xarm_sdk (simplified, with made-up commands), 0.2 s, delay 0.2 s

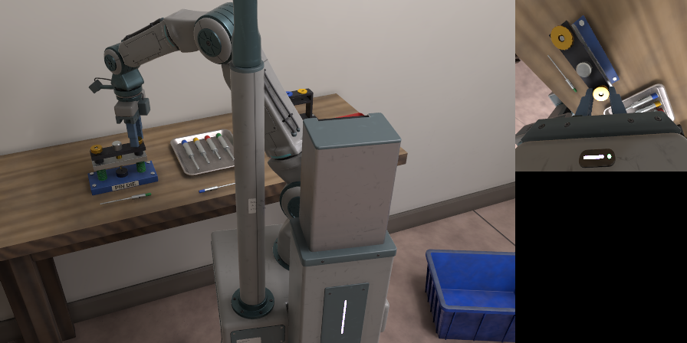R 406 388 121, 0 -1 -100, 97 -25 0, 29. Base. Camera -821 242 808, 82 -12 -56, -15 -99 -1
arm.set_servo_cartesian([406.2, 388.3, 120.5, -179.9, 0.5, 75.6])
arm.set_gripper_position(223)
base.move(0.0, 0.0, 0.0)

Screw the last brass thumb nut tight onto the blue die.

arm.set_servo_cartesian([406.3, 388.5, 121.4, -179.9, 0.5, 75.6])
arm.set_gripper_position(339)
